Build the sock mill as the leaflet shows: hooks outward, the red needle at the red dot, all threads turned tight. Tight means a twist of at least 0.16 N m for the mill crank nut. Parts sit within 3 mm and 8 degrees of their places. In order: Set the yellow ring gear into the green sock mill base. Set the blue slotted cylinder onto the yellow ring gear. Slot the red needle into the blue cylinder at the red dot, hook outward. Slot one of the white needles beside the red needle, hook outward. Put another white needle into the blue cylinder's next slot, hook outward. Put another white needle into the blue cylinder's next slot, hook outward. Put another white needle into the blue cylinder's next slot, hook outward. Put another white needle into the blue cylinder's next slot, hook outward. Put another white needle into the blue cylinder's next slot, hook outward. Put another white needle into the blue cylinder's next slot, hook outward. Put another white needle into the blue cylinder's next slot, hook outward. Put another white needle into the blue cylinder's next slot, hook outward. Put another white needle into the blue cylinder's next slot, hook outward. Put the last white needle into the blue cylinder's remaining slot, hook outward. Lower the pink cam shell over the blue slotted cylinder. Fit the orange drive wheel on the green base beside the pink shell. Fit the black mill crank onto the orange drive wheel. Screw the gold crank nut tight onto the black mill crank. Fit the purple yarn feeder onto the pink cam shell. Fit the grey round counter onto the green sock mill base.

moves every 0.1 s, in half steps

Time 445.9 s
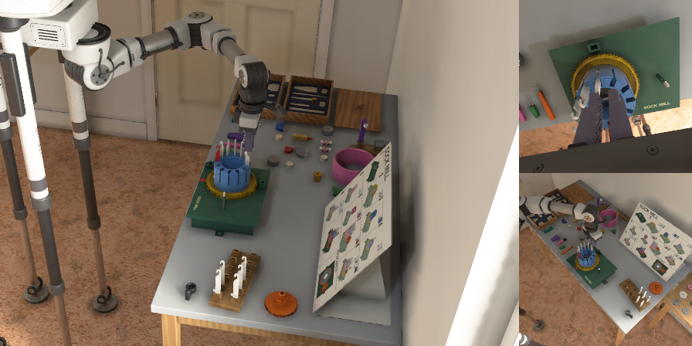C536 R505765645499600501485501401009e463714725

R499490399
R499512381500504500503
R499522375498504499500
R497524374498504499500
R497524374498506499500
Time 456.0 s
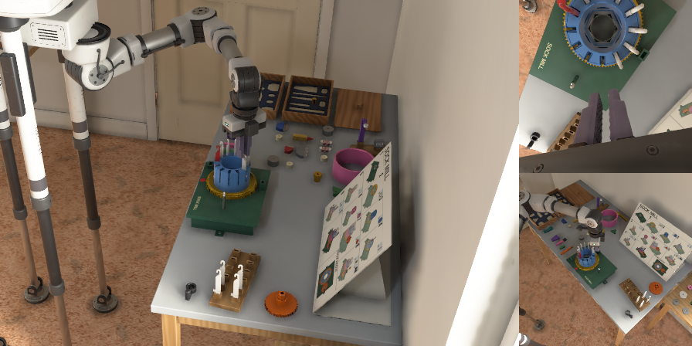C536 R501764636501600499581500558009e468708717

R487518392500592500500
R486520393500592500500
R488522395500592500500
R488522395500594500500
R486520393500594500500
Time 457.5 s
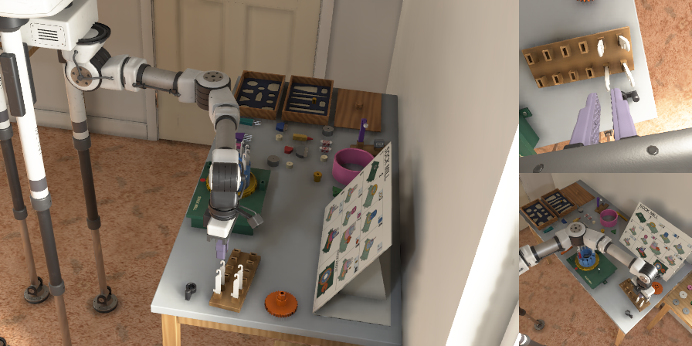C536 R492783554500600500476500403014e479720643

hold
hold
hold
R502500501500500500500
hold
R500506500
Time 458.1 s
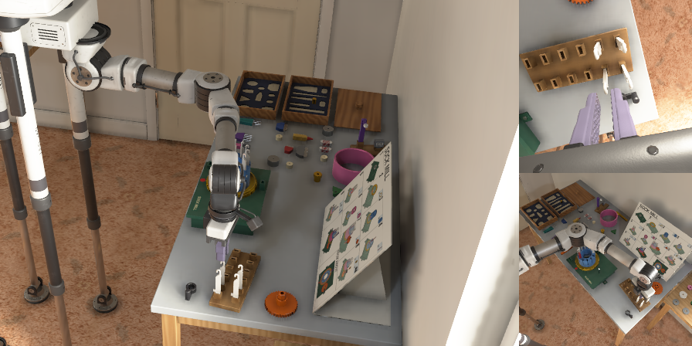C536 R492783554500600500475500403014e479720643

R500516500
R500528500
R500538500
R500536500
R500526500
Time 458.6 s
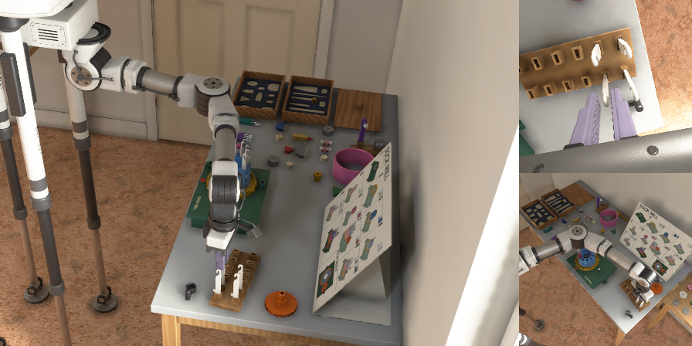C536 R492790554500600500475500403014e479724643

R500514500
R500506500
Re500508500
R500500500500500500485
hold
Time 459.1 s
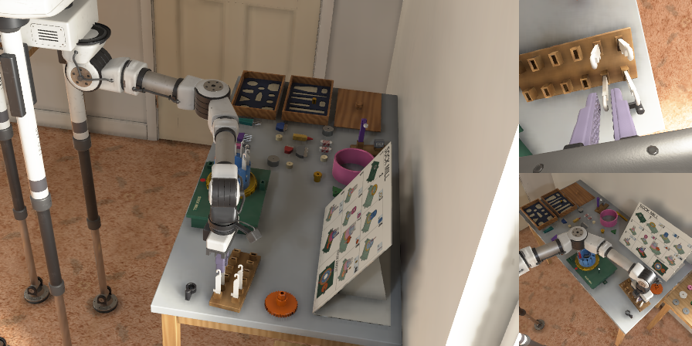C536 R492792554500600500475500403014e479726643

hold
hold
hold
hold
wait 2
R500480500
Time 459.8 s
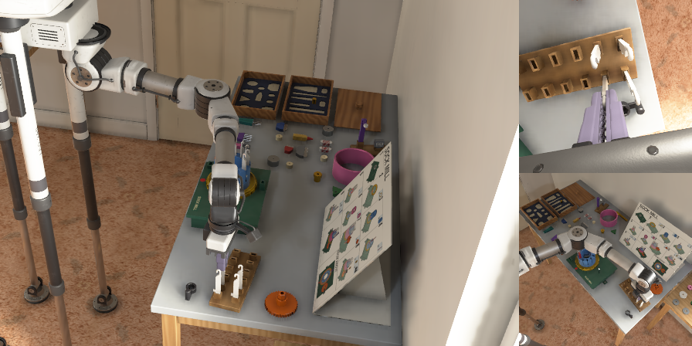C536 R492792554500600500475500403004e479726643

R502458504500496500500
R502444525500480500500
R504442554500462500500
R507446585500440500500
R507454609502422501500
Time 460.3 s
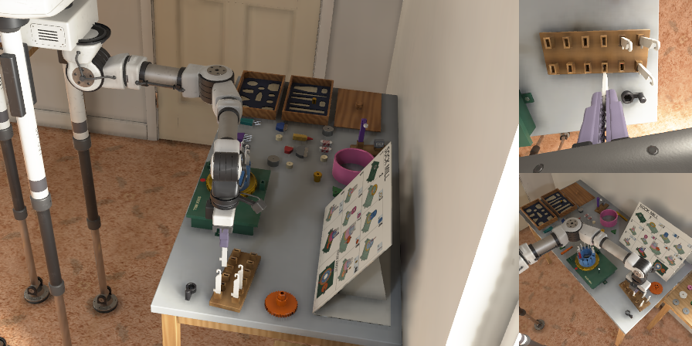C536 R493779565501600500502500400004e482719654

R509462618502414501500
R509466621502412501500
R508466623502410501500
R508464623500410500500e484484618
R508464623499410502500e475484615
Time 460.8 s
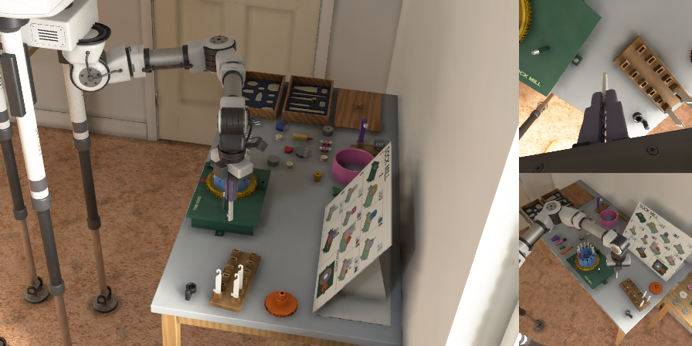C536 R494770594501600500569500427004e481712686

R509466621500410503500
R509466621502412501500
R509466621500412500500
R508470617500414500500
R508478607502420501500
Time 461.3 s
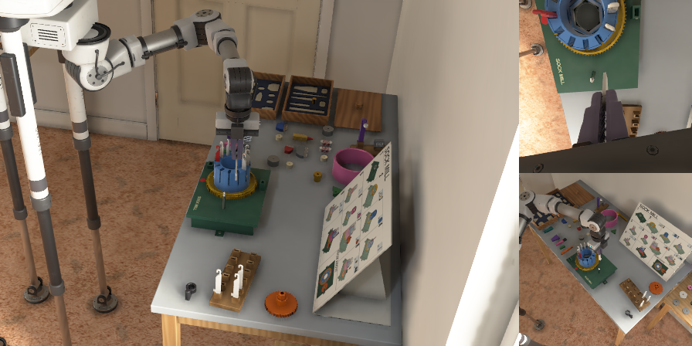C536 R497760630501600500600499510004e469706715

R506500576502444501500
R503518542500470500500
R501518517500488500500
hold
hold
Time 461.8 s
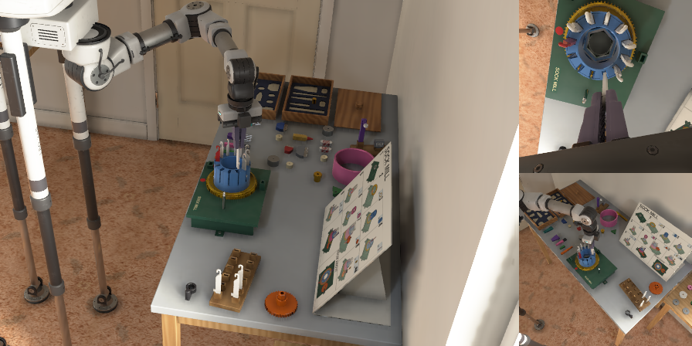C536 R497761641500600500593500538004e463706724

hold
R501502498
R501506498
R500510497
R498512499
R500512500
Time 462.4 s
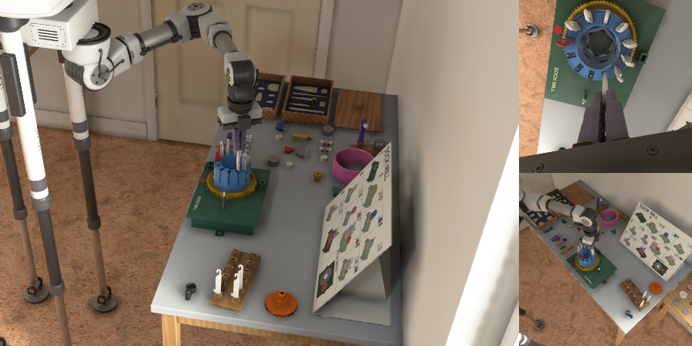C536 R497763641500600500593500537004e463706724

R500512500
R500512500
R500512500
R500510500
R500510500
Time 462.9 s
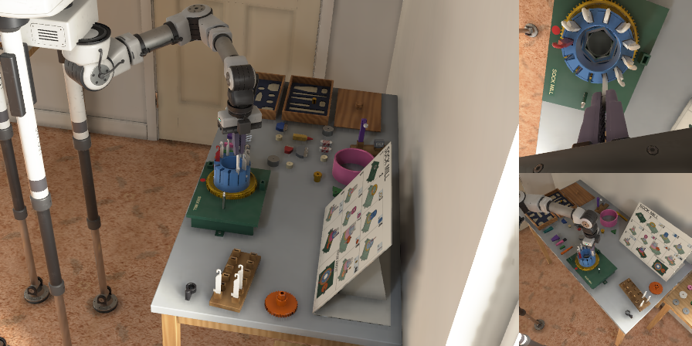C536 R498766641500600500593500537004e463708724

R500512500
R500512500
R500512500
R500512500
R500512500
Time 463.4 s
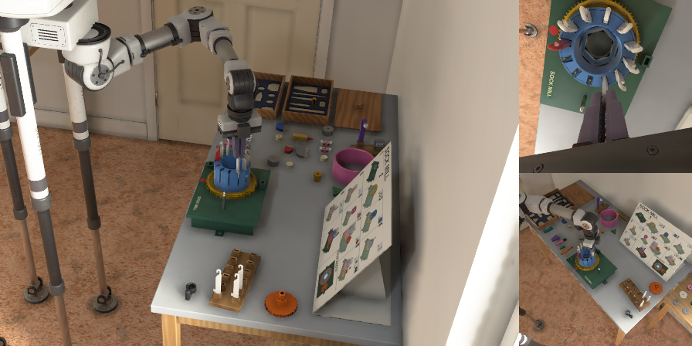C536 R498769641500600500593500537004e463709724

R500510500
R500510500
R500512500
R500512500
R500512500
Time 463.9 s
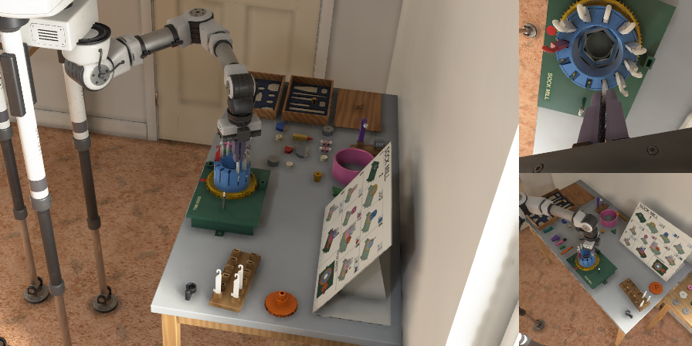C536 R498773641500600500593500537004e463711724

R500512500
R500510500
R500508500
hold
hold
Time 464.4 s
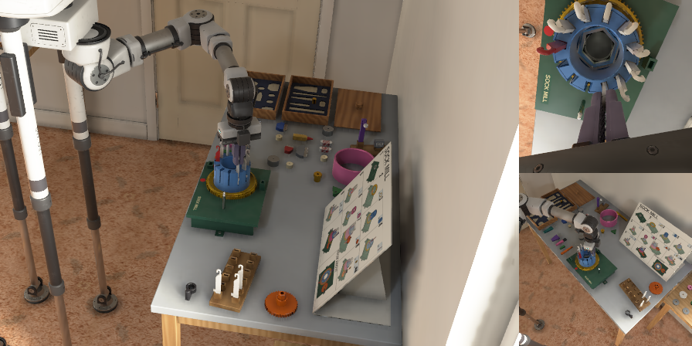C536 R498775641500600500593500537004e464712724

hold
R500500500499500502510
R500500500499500502506
hold
hold
hold
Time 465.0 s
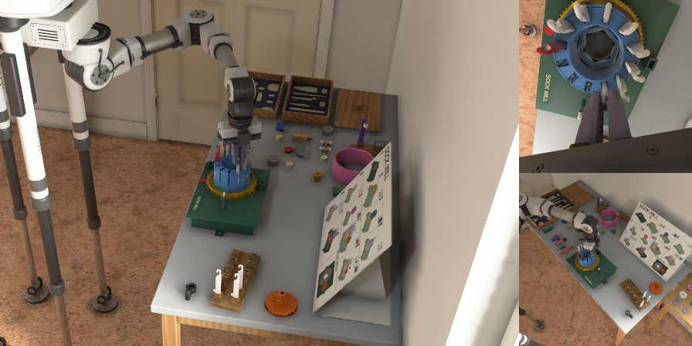C536 R498775641500600500593500537012e463712724

hold
R500488500
R500466500
R502450486501496498500e506482490
R501448459500488500500e521478466
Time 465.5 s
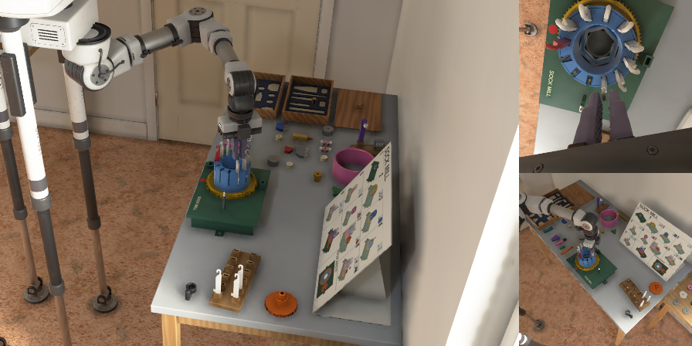C536 R498769640500600500592500539009e464710723

R504466425500478500505e538480440
R505494396500470500500
R506514379500464500503
R507524375500462500500
R507526375500464500500
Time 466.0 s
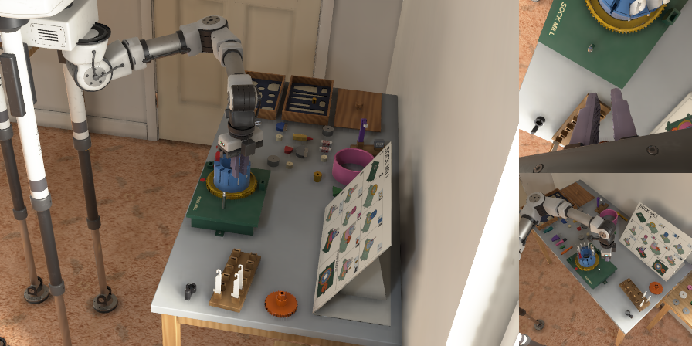C536 R499767616500600500580500560014e476707699

R506524376500464500500
R506524376498462499500
R506526376498462499500
R507526375498462499500
R507524375498464499500
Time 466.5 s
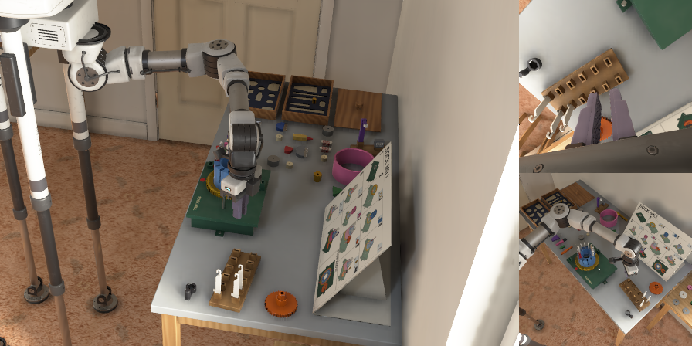C536 R501774579500600500552500586012e482710666

R506526379500464500503
R507528385500466500500
R507530406498472499500
R505532441498482499500
R505524473498490499500
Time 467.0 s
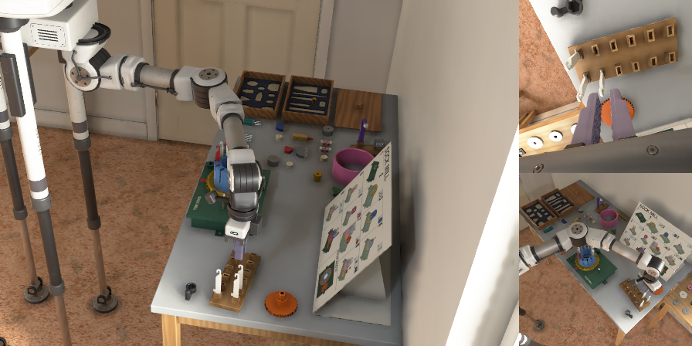C536 R502781553499600501528500596012e477716638

R502512491
R501504498
hold
hold
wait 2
R500508500
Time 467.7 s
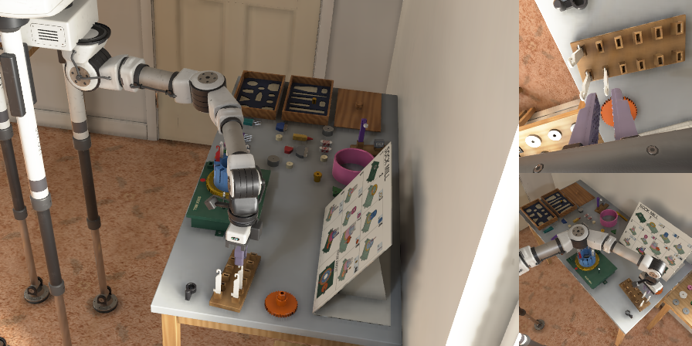C536 R503783551500600500525500597015e477717637

R500518500
R499532502
R500538503
R502534501
R500526500
